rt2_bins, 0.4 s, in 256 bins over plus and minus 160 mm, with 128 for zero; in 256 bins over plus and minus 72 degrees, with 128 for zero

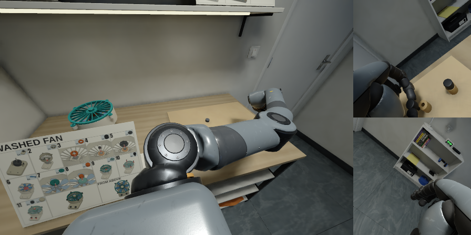R 436 -268 267, -1 0 -100, 100 1 -1, 96, tips 17 -13 122, 29 106 123, 6 107 125, -18 107 121. L 712 482 52, 4 0 -100, -100 -1 -4, 4, tips 17 -30 107, 25 -57 109, 6 -44 66, -13 -41 59. Base. Head 76 40. Camera 71 83 551, 19 75 -64, 97 -24 0

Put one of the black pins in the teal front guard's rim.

0 128 128 128 128 128 128 0 128 128 128 128 128 128 128 128 128 128 128 128 61 159 154 128 128 129 255 128 126 127 128 129 128 128 127 127 128 128 128 128 128 128 128 128
